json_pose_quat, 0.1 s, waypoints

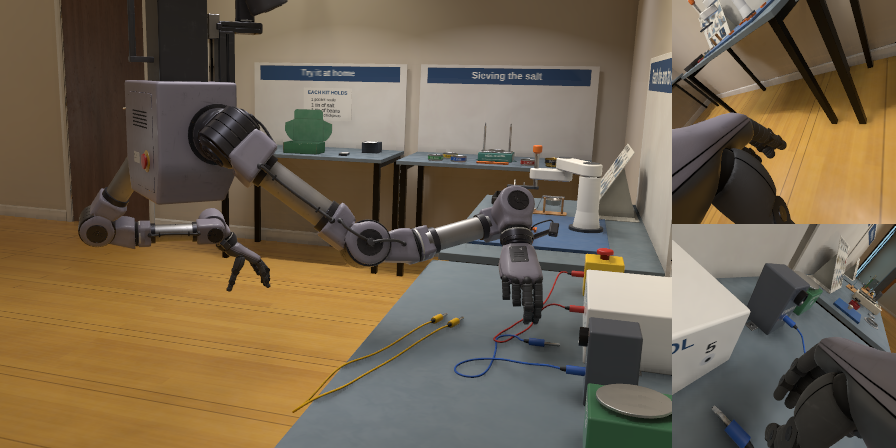R 515 -597 852, 6 -4 -100, -56 -83 -1, 24, tips 15 27 124, 22 66 125, 5 66 125, -11 40 66, -27 38 59. L 298 335 688, 0 0 -100, -100 1 0, 96, tips 15 12 123, 26 -105 124, 5 -106 125, -16 -106 122, -40 -102 103. Base. Camera -474 -1588 1301, 48 86 -20, 88 -48 2
{"right": {"position": [0.515, -0.597, 0.852], "rotation": [0.008, 0.956, -0.291, 0.036], "gripper": 0.024, "thumb": [0.015, 0.027, 0.124], "index": [0.022, 0.066, 0.125], "middle": [0.005, 0.066, 0.125], "ring": [-0.011, 0.040, 0.066], "little": [-0.027, 0.038, 0.059]}, "left": {"position": [0.298, 0.335, 0.688], "rotation": [0.001, -0.704, 0.710, 0.000], "gripper": 0.096, "thumb": [0.015, 0.012, 0.123], "index": [0.026, -0.105, 0.124], "middle": [0.005, -0.106, 0.125], "ring": [-0.016, -0.106, 0.122], "little": [-0.040, -0.102, 0.103]}, "base": [0.000, 0.000, 0.000]}

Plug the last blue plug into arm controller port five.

{"right": {"position": [0.515, -0.599, 0.853], "rotation": [0.009, 0.956, -0.292, 0.036], "index": [0.022, 0.065, 0.125], "middle": [0.005, 0.067, 0.125], "ring": [-0.011, 0.040, 0.065]}, "left": {"position": [0.298, 0.334, 0.688], "rotation": [0.000, -0.707, 0.707, 0.000]}, "base": [0.062, 0.058, -0.100]}
